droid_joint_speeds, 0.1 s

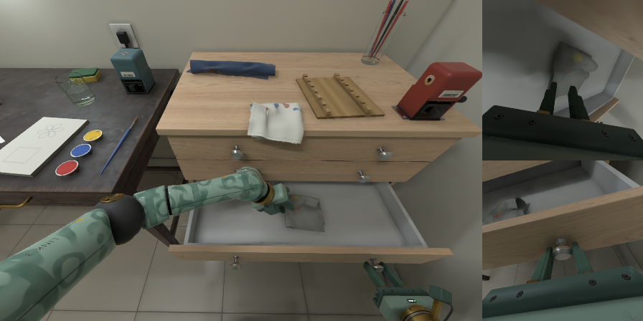R joints 17 78 -77 116 -46 -71 154, 368 -387 514, 85 -1 -53, -1 -100 0, 34. L joints 75 5 -84 73 84 -51 72, 537 -150 544, 2 -65 -76, -3 -76 65, 22. Torso joints 87. Base. Head 0 50. Camera 275 0 1107, 64 0 -77, 0 -100 0

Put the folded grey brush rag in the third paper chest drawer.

[0.00, 0.00, 0.00, 0.00, 0.00, 0.00, 0.00, 0.78, 0.38, -0.05, -0.23, 0.33, -0.17, -0.52, 0.86, 0.80, 0.000, 0.000, 0.000, 0.00, 0.00, 0.00]
